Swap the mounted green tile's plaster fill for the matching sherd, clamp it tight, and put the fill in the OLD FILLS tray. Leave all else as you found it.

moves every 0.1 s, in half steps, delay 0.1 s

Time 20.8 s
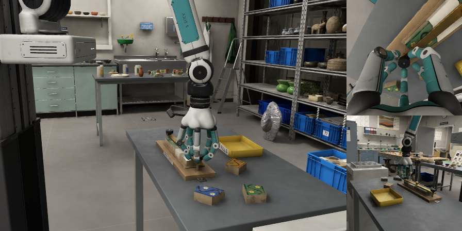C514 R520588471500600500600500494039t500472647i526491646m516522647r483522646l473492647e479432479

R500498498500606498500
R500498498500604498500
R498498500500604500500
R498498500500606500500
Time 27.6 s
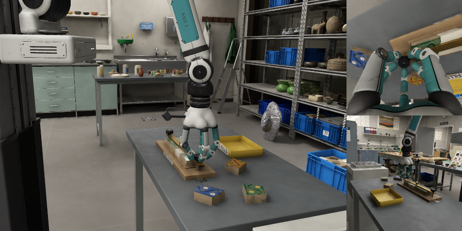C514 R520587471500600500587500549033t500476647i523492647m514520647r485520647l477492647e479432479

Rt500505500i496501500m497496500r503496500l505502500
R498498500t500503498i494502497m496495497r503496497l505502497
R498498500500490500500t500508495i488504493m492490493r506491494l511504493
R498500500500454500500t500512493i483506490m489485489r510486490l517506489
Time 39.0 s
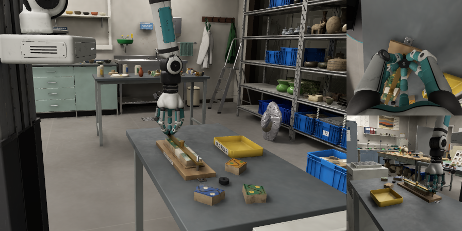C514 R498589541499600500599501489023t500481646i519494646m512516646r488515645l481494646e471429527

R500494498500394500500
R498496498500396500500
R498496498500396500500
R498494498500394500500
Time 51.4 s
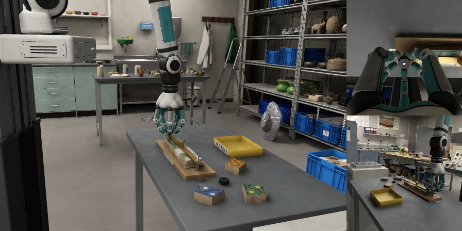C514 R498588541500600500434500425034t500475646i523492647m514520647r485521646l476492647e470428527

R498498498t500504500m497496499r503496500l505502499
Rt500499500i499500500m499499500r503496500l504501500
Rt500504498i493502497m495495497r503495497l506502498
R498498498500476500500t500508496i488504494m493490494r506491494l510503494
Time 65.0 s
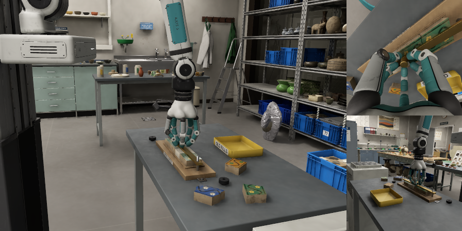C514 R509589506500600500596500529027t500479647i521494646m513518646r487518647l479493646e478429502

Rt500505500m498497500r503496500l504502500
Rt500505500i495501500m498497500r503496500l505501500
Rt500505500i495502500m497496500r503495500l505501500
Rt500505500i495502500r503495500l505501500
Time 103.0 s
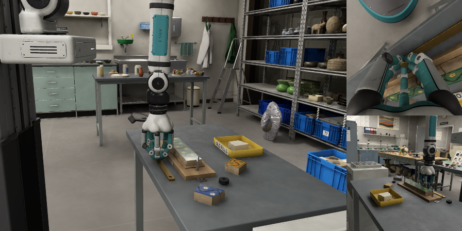C514 R488599499500600500596500529010t500487646i513496646m508510646r493510646l488496646e482435499

R500458500
R498434500
R504418501
R534416509
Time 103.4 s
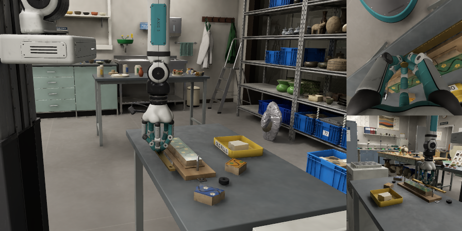C514 R488589499500600500596500529010t500487646i513496646m508510646r493510646l488496646e478427499

R564430519
R581460526
R579490526
R557512518
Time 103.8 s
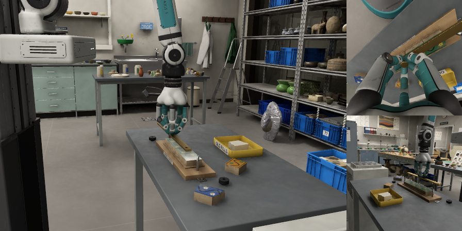C514 R502578504500600500596500529010t500487646i513496646m508510646r493510646l488496646e470418500

R532520509
R510512502
hold
hold
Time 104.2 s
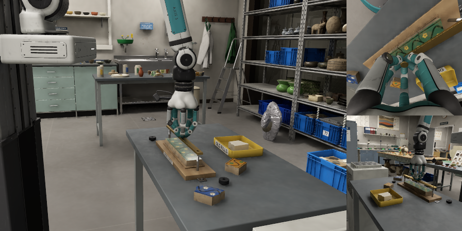C514 R509581506500600500596501529010t500487646i513496646m508510646r493510646l488496646e474423502

hold
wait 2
R498498498
hold
hold
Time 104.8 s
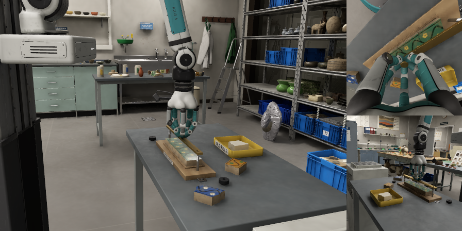C514 R509581506500600500596500529010t500487646i513496646m508510646r493510646l488496646e474423502

hold
R499498496
hold
R499500496
R498502498
R498506498
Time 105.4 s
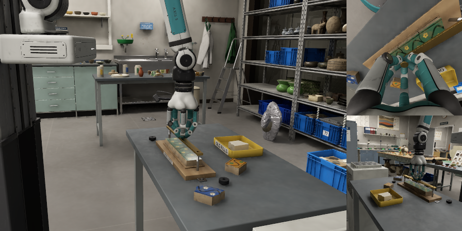C514 R509582506500600500596500529010t500487646i513496646m508510646r493510646l488496646e475423502

R498506498
R498506498
R498506498
R498506498
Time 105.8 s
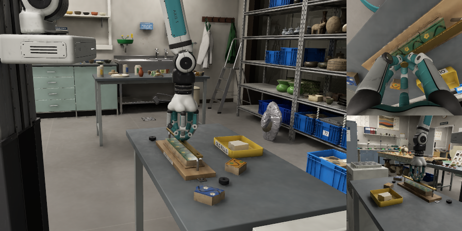C514 R509584506500600500596500529010t500487646i513496646m508510646r493510646l488496646e476425502

R500506498
R500506498
R498506498
R498506498
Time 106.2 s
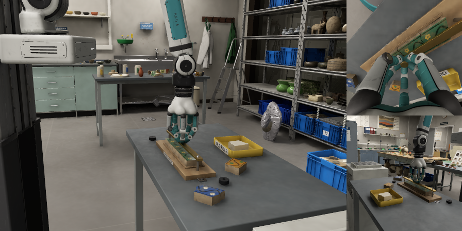C514 R509586506500600500596500529010t500487646i513496646m508510646r493510646l488496646e477427502

R498506498
R498506498
R500506498t500516491i477507484l521507485
R500504498
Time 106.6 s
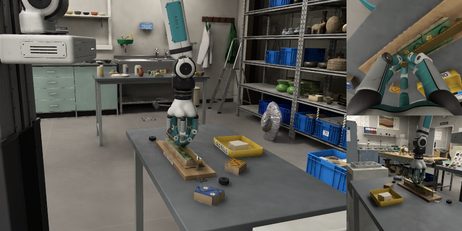C514 R509588506500600500596500529010t500487646i513496646m508510646r493510646l488496646e478429502

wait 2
R498500498t500512493i483505489m489485489r511485489l517505490
Rt500504498i494502497m496495497r504495497l506502497
Rt500499500i501500500m500501500r500501500l499500500
hold
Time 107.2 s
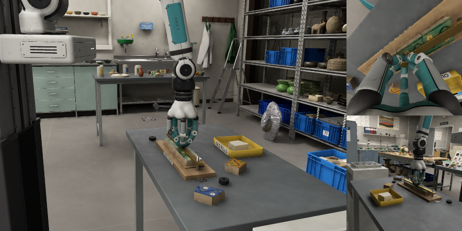C514 R509589506500600500596500529012t500486647i514495646m509511647r492511647l487496647e478429502

Rm500501499r500500499
Rt500499499i500500499m500500499r500500499l500500499
Rt500497499i502499499m502502499r498502499l498499499
Rt500493500i507498500m504506500r495506500l493498500
Rt500490500i512496500m506509500r492510500l488496500
Rt500493501i508498501m505507501r495508501l491497501
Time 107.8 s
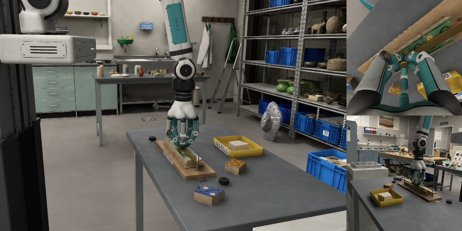C514 R509589506500600500596500529019t500482646i516494646m510514646r490513646l484495646e479429502

Rm503504501r497504501
hold
R498496498t500498500i502499501m501501500r499501500l498499501
R498478498502498500500t500495500i506498501m503504500r498504500l494498501
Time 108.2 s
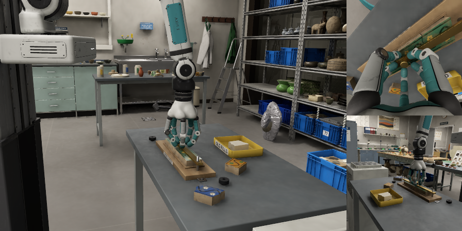C514 R509589506500600500596500529035t500475647i524492646m515521647r485521647l476492646e479429502

R501460492502496500500i505498500l495499500
R515448467500488500500i503499500r498503500l497499500
R533450438500478500500
R550468414500468500500
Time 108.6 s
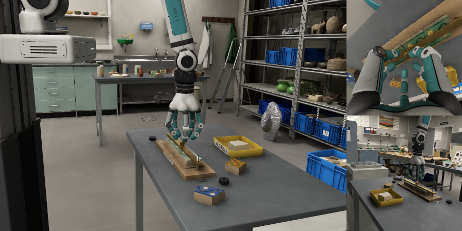C514 R511581501500600500593500536043t500470647i528491647m518524647r483524647l472491647e475424500

R559488398500462500500
R562498389500460500500
R562500389500458500500
R562506391498456500500
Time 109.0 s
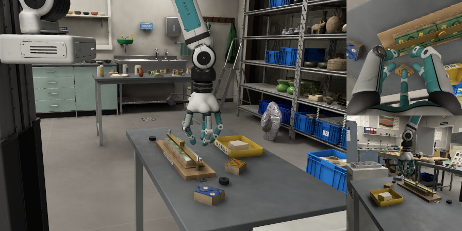C514 R524578479500600501580500561044t500470647i528491647m518524647r483524647l472491647e476425486

R559516396498458498500
R548540414500464498500
R535558438500472498500
R517558467498480498500
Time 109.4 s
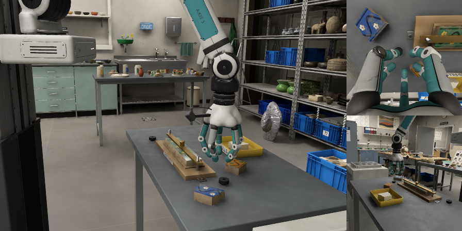C514 R536585458499600501559499581044t500470647i528491647m518524647r483524647l472491647e480436474

R506544487498488498500
R500522498
hold
hold
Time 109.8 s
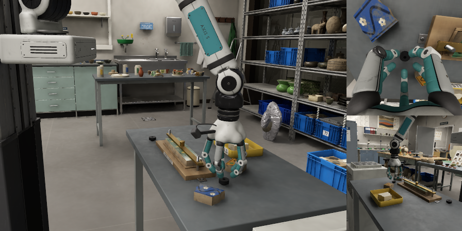C514 R538593455500600500552500585044t500470647i528491647m518524647r482524647l472491647e483445471

R498498502
hold
R498500502
R499500504
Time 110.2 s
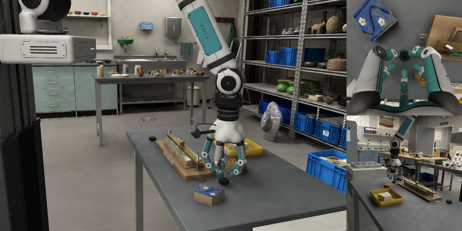C514 R538593456500600500552500585044t500470647i528491647m518524647r482524647l472491647e483445471

R498498502
hold
hold
hold
R498514500
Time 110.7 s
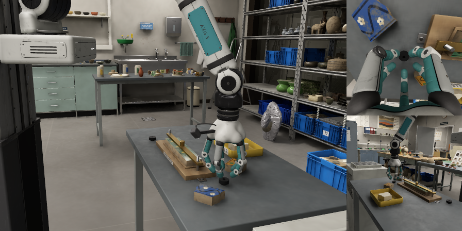C514 R538593456500600500552500585044t500470647i528491647m518524647r482524647l472491647e483445471

R498528500
R498532500
R498528500
R498516500
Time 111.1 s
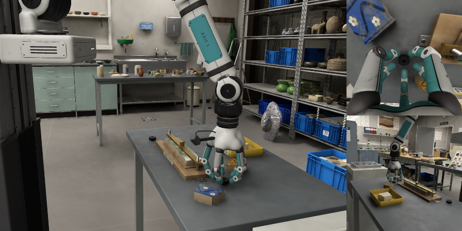C514 R538600456500600500552500585044t500470647i528491647m518524647r482524647l472491647e485451471

hold
hold
R498498498t500503500i498501500m499498500r501498500l502501500
Rt500506500i495502500m497495500r503495500l506502500
Rt500509500i491503500m495493500r505493500l509503500
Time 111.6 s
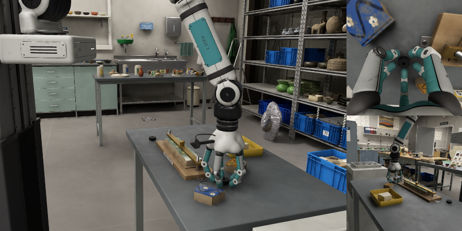C514 R538600456500600500552500585040t500473647i527491647m517523647r483523647l473491647e485451471

Rt500506500i495502500m495494500r503495500l506502500
Rt500506500i494502500m496495500r504495500l506502500
Rt500501499i498501499m499499499r501498499l502501499
Rt500506497i491503496m495494496r505493496l509503496
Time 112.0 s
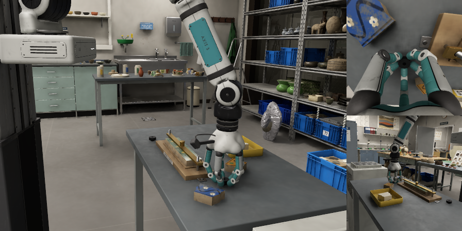C514 R538600456500600500552500585027t500479647i521493647m513517647r487518647l480493647e485451471

Rt500510494i486505492m491488492r509488492l514505492
Rt500513493i482506490m489485490r511485490l518506490
Rm490486491
hold
